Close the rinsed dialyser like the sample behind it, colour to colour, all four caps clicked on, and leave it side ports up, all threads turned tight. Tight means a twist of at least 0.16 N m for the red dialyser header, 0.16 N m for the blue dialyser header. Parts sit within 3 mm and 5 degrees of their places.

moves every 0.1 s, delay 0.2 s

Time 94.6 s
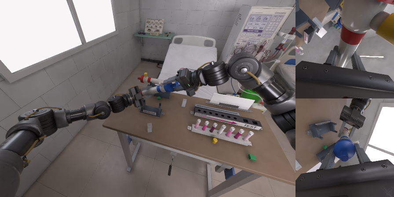C541 R525586370431558544434425495055e616571305 L507604385587497550467421552037e395594318

L500500500
R504496497505495497500
R510490493515488490500
R517485489524480485500
R522482485530475481500
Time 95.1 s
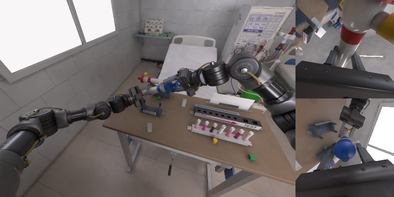C541 R526586370431558543433426492065e617571305 L508604386586496550466421551037e395594318

R525487483533473478500e525483483
R527497482534474475500e527487479
R528510481534476473500 L500501499500500502500
R529521479534477471500 L500504500499499505500
R530528478534478470500 L500507500498499509500
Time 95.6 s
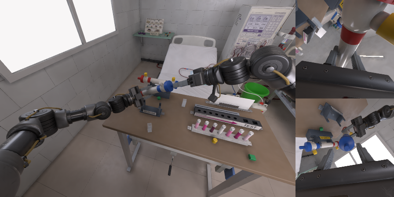C541 R537580363433558546431473432065e629563297 L508604386586496550466421551037e395594318

R531531478533478468500 L500510500497498514500
R531532478531478466500 L500512499497498516500e498477509
R530532478529478465500 L499512499496498517500
R531533477528477463500 L498513499496498518500
R531533478526477463500 L499513499496498518500
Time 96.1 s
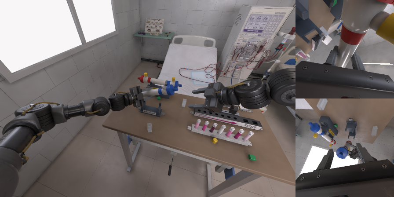C541 R555596351448562559479558421065e644569279 L507609386583517553483418554037e394585322

R531533478524478462500 L499513499496498517500
R531533477523478460500 L499512500496497517500
R531532477521478460500 L498512500497497517500
R530531478519478460500 L498511499497498516500
R528529480516478461500 L497511499497498514500
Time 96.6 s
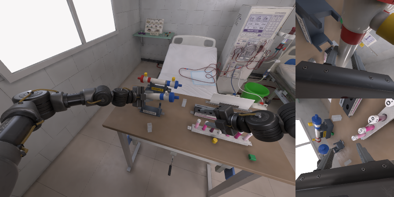C541 R572613339465563570556574462065e653576260 L507617386570546554507420560037e399574327

R525526482514479462500e508505465 L498513499498499510500
R522523484512481464500 L498516500499499506500
R518519486510482467500 L499519500
R514514489508483472500 L499520499e504508500
R508508494505489482500 L500517499e501508499
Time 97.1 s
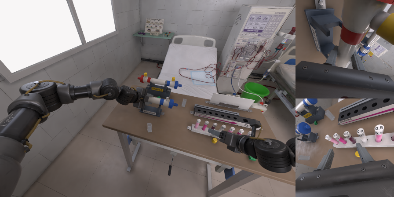C541 R585627330480562576596528503065e656579245 L506624386559561553520425563037e405570330

R503502498502496493500 L500512500
L500511500
L499511499
L499507499
hold
